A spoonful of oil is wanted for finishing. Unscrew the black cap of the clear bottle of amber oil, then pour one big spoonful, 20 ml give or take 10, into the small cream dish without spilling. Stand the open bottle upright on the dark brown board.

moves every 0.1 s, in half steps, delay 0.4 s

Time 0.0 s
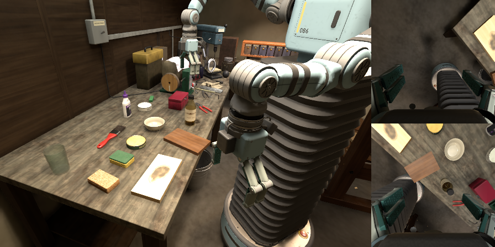C530 R507565491500600500456500590120e541463514 L530584331500600500456500590120e584524358

hold
R501500503
R503506508
R506516519502502501500
R508530533505502503500
R510540546507502504500
R514550555506504505500
R519558559507506508500
R522566563508506511500
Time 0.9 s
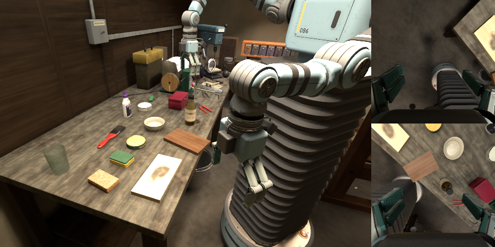C530 R508567494500600500457499590120e541465516 L530584331500600500456500590120e584524358

R526572563508506515500
R530576560506508519500
R531574552501510523500
R535574545500512527500
R534566534498514530500
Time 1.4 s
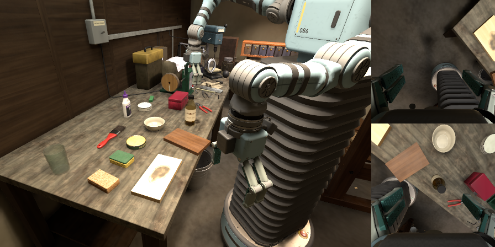C530 R512582508493600506461492592120e545477529 L530584331500600500456500590120e584524358

R537558524493516535500
R537546512491518536500
R537536503489520539500
R535524498487520538500
R532510494487518538500
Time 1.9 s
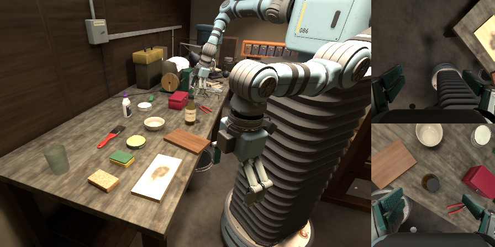C530 R521601520472596507473485595120e560498545 L530584332500600500456500590120e584524358

R530500491486516536500
R528492490487516534500
R525486490489514530500
R520484492491512527500
R515486492492508520500
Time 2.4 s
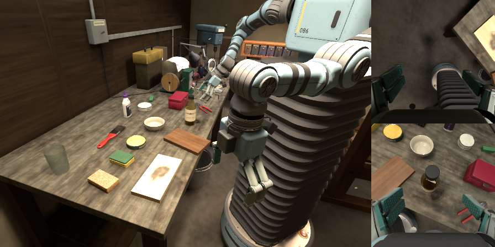C530 R529607520444582504494490599120e586517552 L530584332500600500456500590120e584524358

R510488494494506515500
R506492497498504508500
R503496499500502504500
hold
hold
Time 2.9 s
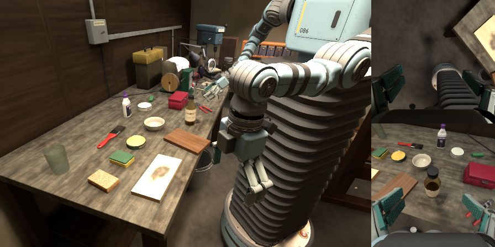C530 R535604518427568505506499600120e605525550 L530584331500600500456500590120e584524358

R500500500500500504500 L491490513504502505460
R500500500500500509500 L481480528510504507460
R500498500501500516500 L467466546515506510460
R497498501501500523500 L458456559519508515460
R497498501501500528500 L453444573524512519464
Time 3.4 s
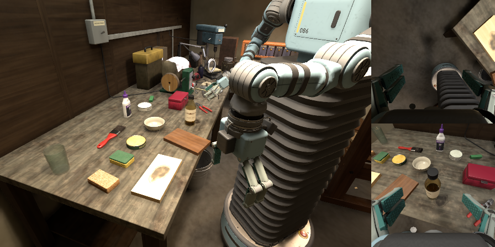C530 R535603518425565506507500600120e608526549 L530584332500600500456500590120e584524358

R500498500501500528500 L453440577526514520500
R503496499501500528500 L456438576527514518500
R503498499502500526500 L463440571525512517500
R500498500503498520500 L474452554520510513500
R498498499502498514500 L483466536513508509500
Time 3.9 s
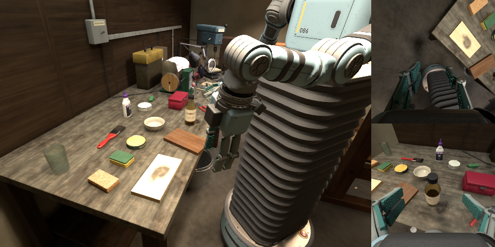C530 R535603518414551506507500600120e617532544 L520573346488598516465481591058e582522360

L492482520
L496494507504502502500
hold
hold
hold
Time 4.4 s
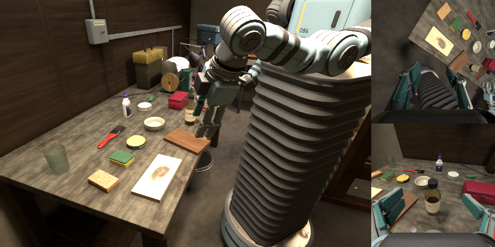C530 R535603518406534506507500600120e624539536 L513561360480592533476463590058e580519363

R500508500e500508500 L500508500e500510500
R500524500e500524500 L500522500e500524500
R500540500e501540498 L500540500e500542500
R500552500e502550496 L500552500e500550500
R500556500e501552494 L500556500e502550501
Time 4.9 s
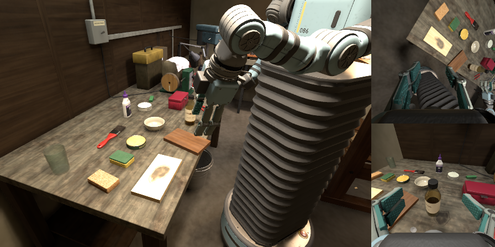C530 R535602518406534506507500600120e624540536 L513561361479592534476462589058e580518363

R502550501e502548496 L500550500e500546500
R503540499e502540501 L500538500e500542500
R503540499e501540503 L500538500e500542500
R500542500e499542502 L500542500e500544500
R500542500e499542502 L500542500e500544500
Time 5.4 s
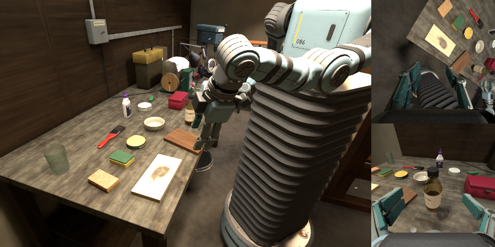C530 R534615518406534506507500600120e625550535 L513573361480592534476462589058e580528363

R500538500e500540504 L500538500e500542500
R500524500e500528509 L500524500e498534499
hold
hold
hold
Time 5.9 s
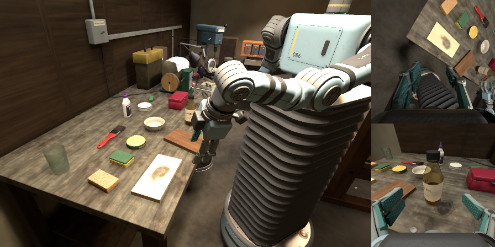C530 R535626518406534506507500600120e625561535 L513584361480592534476462589058e580539363

hold
hold
R487504500500500500482
R472508501
R458514503
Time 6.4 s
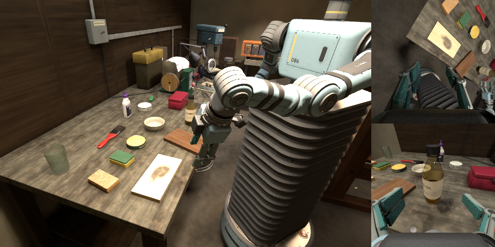C530 R535627518406534506507500600120e624565536 L513585361479592534476462589058e580543363

R446520504
R440520503
R442520504
R451518504
R458514503
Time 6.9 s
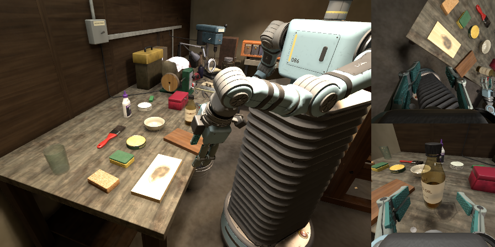C530 R528630518406534506507500600102e621567535 L513586361479592534476462589058e580544363

R470510502
R479508501
R491504500
R497502501
hold
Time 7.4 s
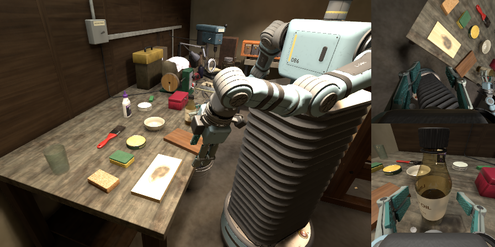C530 R515634519406534506507500600102e611574532 L513586361479592534476462589058e580544363

hold
R502500501500500500460
R500500500500500500460
R500500500500500500460
R500500500500500500460
R502500501500500500460
